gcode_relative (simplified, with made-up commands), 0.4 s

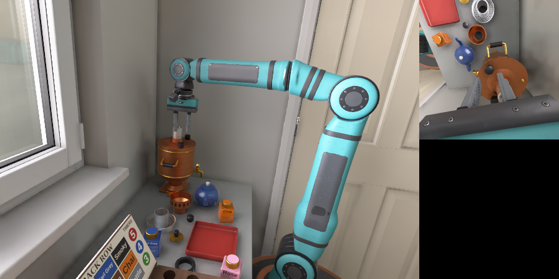R 556 99 297, 0 0 -100, 86 51 0, 35. Camera -66 806 558, 54 -79 -30, -81 -58 8

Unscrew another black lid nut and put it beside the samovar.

G91 G1 X-0.1 Y0.9 Z-44.0
